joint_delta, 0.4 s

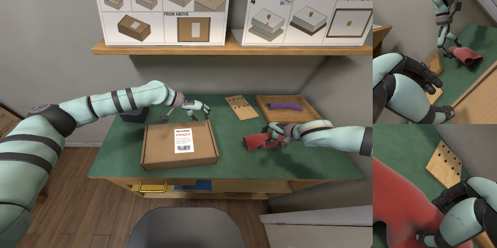R joints 74 97 -95 120 46 -34 78, 462 -367 54, 4 1 -100, 99 13 4, 22, tips 13 19 105, 18 53 105, 3 54 106. L joints 79 42 -69 92 126 -40 -33, 496 -62 144, 2 -39 -92, -3 92 -39, 29, tips 12 -19 104, 18 -60 105, 3 -60 105. Torso joints 222. Base. Head 0 43. Camera 154 -2 538, 62 0 -79, 0 -100 0

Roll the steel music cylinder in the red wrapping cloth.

R513496501498523484494485t502520495i499488496m500493498 L500500500500500500500501t500499500i500501500m500500500 B500500500 E499500
